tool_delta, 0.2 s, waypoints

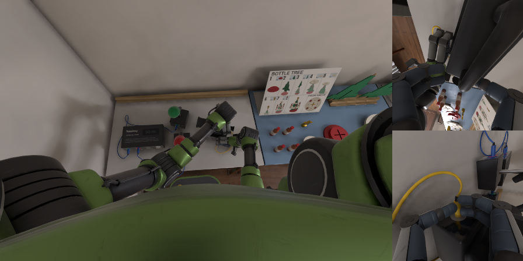R 135 946 289, -78 62 10, -61 -78 10, 1, tips 0 -9 127, 12 8 132, -12 10 131. L 168 829 348, 21 96 -19, -1 20 98, 38, tips 0 26 128, 12 -29 130, -12 -29 131. Base. Camera 984, 0 93 37, 100 0 0

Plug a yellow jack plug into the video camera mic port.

R502498499500502499499t500516487i500482487m500481488 L505496510503500499507t500507505i500501500m500500500 B500500500
